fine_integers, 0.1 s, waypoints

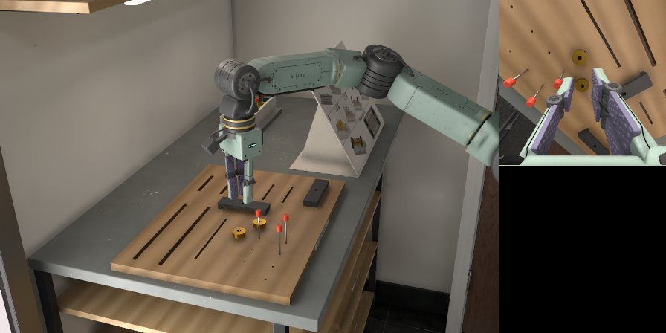R 812 -19 120, -1 -1 -100, 54 -84 1, 24. Base. Camera 819 1088 690, -2 -91 -42, -100 4 -3
81176,-1922,12024,30032,8813,-203,2430,0,0,0

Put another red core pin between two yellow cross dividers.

76393,4252,12024,27549,15152,-105,2429,20,-23,0
